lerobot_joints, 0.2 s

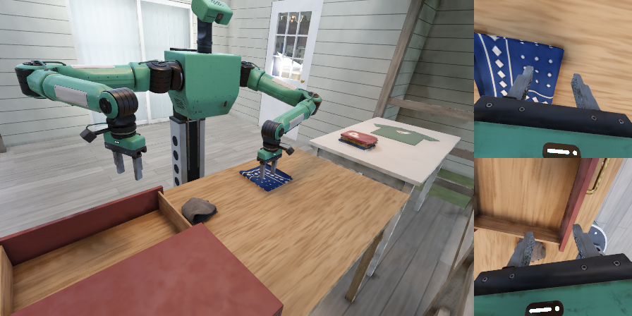R joints 71 91 -72 115 -90 89 -90, 431 -517 1025, -1 0 -100, -91 -41 1, 61. L joints 75 23 -95 102 -106 85 81, 511 35 882, -1 5 -100, 0 -100 -5, 61. Torso joints 683. Base. Camera 1084 -690 1391, -66 61 -44, 65 75 7
{"right_j1.pos": 70.5, "right_j2.pos": 90.9, "right_j3.pos": -71.8, "right_j4.pos": 115.2, "right_j5.pos": -90.0, "right_j6.pos": 89.2, "right_j7.pos": -90.1, "right_grip.pos": 55, "left_j1.pos": 75.4, "left_j2.pos": 22.6, "left_j3.pos": -95.3, "left_j4.pos": 102.1, "left_j5.pos": -105.8, "left_j6.pos": 85.2, "left_j7.pos": 81.2, "left_grip.pos": 55, "t1.pos": 682.6, "forward.pos": 0.0, "left.pos": 0.0, "turn_left.pos": 0.0}

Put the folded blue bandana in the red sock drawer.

{"right_j1.pos": 70.1, "right_j2.pos": 90.0, "right_j3.pos": -71.8, "right_j4.pos": 116.9, "right_j5.pos": -90.4, "right_j6.pos": 89.1, "right_j7.pos": -91.4, "right_grip.pos": 55, "left_j1.pos": 75.0, "left_j2.pos": 22.6, "left_j3.pos": -95.6, "left_j4.pos": 101.8, "left_j5.pos": -106.2, "left_j6.pos": 84.8, "left_j7.pos": 81.0, "left_grip.pos": 55, "t1.pos": 682.6, "forward.pos": 0.0, "left.pos": -0.1, "turn_left.pos": 0.0}
